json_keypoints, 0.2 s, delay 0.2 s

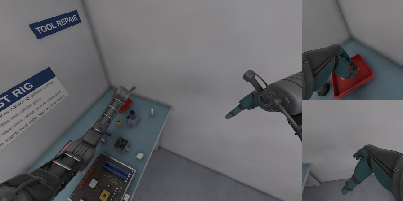R 638 -38 1162, -1 29 -96, 96 -26 -9, 96, tips 15 -12 123, 21 106 124, 4 106 125, -13 107 122. L 593 572 839, 22 -1 -98, -7 -100 -1, 3, tips 17 -33 125, 17 -57 127, 6 -44 64, -10 -42 57. Base. Camera 223 47 1526, 53 40 -75, 60 -80 0
{"right": {"points": [639.5, -72.5, 1276.9, 582.5, -22.2, 1167.5, 693.8, -52.9, 1156.8], "thumb": [14.9, -12.0, 123.1], "index": [21.1, 105.7, 124.2], "middle": [3.9, 106.3, 125.3], "ring": [-12.5, 106.7, 121.6]}, "left": {"points": [566.7, 573.4, 955.7, 592.4, 561.0, 838.6, 593.9, 583.6, 838.7], "thumb": [16.6, -33.1, 124.6], "index": [16.6, -57.4, 126.7], "middle": [6.5, -44.1, 64.2], "ring": [-10.1, -42.3, 56.9]}, "base": [0.0, 0.0, 0.000]}

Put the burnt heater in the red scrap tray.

{"right": {"points": [639.5, -72.6, 1276.9, 582.3, -22.3, 1167.5, 693.7, -53.0, 1156.7]}, "left": {"points": [572.3, 572.8, 940.1, 598.3, 561.8, 823.0, 599.7, 581.8, 823.1], "thumb": [16.6, -34.7, 124.1], "index": [16.6, -55.3, 125.7], "middle": [6.4, -44.1, 64.0], "ring": [-10.1, -42.4, 56.8]}}
